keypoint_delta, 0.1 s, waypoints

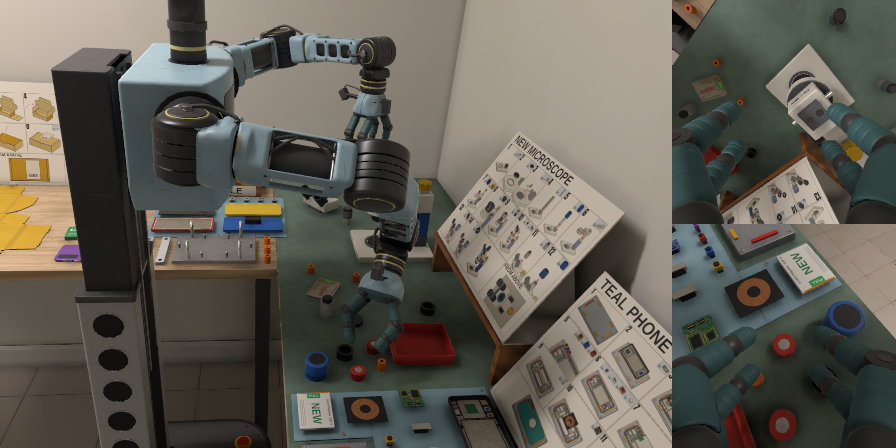R 103 662 827, -27 70 -66, -93 0 38, 43, tips 19 -30 131, 19 30 131, -19 30 131, -19 -30 131. L 106 440 1272, 1 100 0, 61 0 79, 68, tips 19 43 131, 19 -42 131, -19 -42 131, -19 42 131. Base. Camera 1530, 3 46 89, 100 -7 0

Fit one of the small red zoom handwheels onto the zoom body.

R492523479504503500497503504t500500500i500500500m500500500r500500500 L500500500503500504497500496t500500500i500499500m500499500r500501500 B500500501
